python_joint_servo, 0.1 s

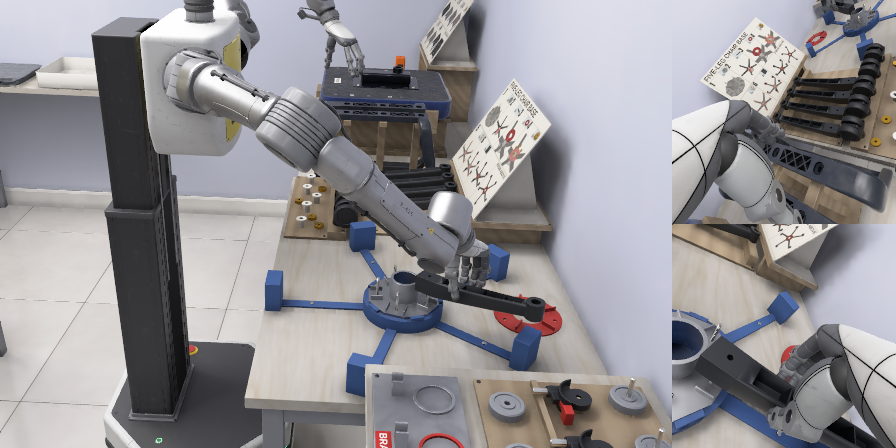R joints 75 75 -113 85 -24 22 100, 635 -365 891, 4 -4 -100, 60 80 -1, 28, tips 15 28 134, 23 72 136, 6 72 135, -11 71 131. L joints 49 131 -70 115 152 -45 -65, 365 578 1094, 0 0 -100, -77 64 0, 104, tips 9 10 133, 25 -112 135, 6 -113 135, -11 -113 131. Torso joints 758. Base. Camera 380 -1512 1620, 0 89 -46, 100 2 4
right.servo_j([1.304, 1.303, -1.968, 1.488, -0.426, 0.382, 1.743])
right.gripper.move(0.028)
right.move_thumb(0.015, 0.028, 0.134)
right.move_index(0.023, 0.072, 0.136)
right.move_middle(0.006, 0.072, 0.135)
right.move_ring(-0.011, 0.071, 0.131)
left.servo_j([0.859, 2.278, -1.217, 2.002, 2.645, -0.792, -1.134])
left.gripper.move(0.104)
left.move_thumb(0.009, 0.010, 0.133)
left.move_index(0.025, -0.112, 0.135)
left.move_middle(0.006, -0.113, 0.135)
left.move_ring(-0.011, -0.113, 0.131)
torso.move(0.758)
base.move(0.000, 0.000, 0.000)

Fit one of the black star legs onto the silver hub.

right.servo_j([1.300, 1.305, -1.962, 1.489, -0.421, 0.378, 1.743])
right.gripper.move(0.013)
right.move_thumb(0.019, 0.067, 0.118)
right.move_index(0.022, 0.049, 0.128)
right.move_middle(0.006, 0.060, 0.130)
right.move_ring(-0.010, 0.064, 0.129)
left.servo_j([0.859, 2.278, -1.217, 2.003, 2.644, -0.791, -1.134])
left.move_middle(0.007, -0.113, 0.135)
